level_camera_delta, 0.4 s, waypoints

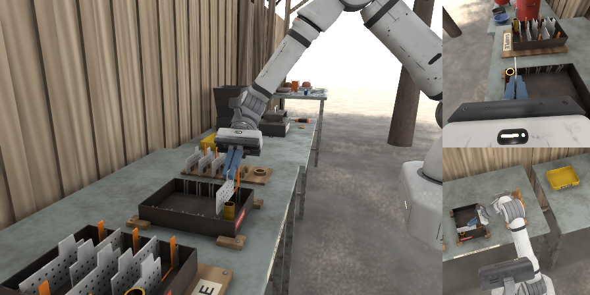R 18 251 648, -27 58 -77, -94 0 33, 3. Base. Camera 372, 0 28 96, 100 0 0

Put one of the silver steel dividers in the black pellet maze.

R499538500501500499498
